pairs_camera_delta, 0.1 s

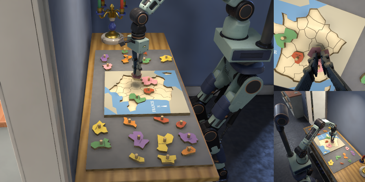R 1 -99 1508, -3 83 56, -61 -46 65, 10. Base. Camera 1650, 3 -83 -55

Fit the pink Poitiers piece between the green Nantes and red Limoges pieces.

position x=+13 y=+21 z=-29 rotation rx=+0.6 ry=-18.3 rz=-12.2 grip=-10
